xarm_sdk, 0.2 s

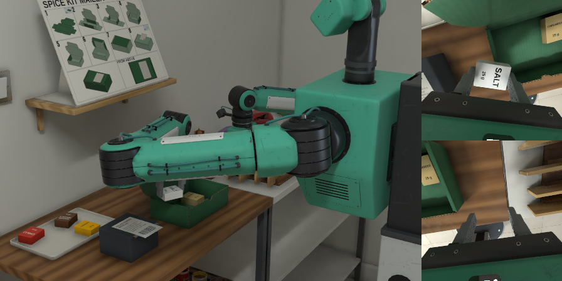R 505 -225 942, 0 -1 -100, 0 -100 1, 60. L 558 90 934, 13 -6 -99, -43 -90 0, 58. Base. Camera -468 1474 1652, 51 -80 -31, -84 -54 1
right.set_servo_cartesian([504.8, -225.0, 941.5, 179.5, 0.3, -0.1])
right.set_gripper_position(460)
left.set_servo_cartesian([558.1, 90.0, 934.1, 179.9, -8.3, -25.8])
left.set_gripper_position(447)
base.move(0.0, 0.0, 0.0)

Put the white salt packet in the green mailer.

right.set_servo_cartesian([504.6, -225.4, 941.3, 179.5, 0.3, 0.0])
left.set_servo_cartesian([549.3, 31.8, 933.2, 179.3, -8.6, -11.7])
left.set_gripper_position(356)
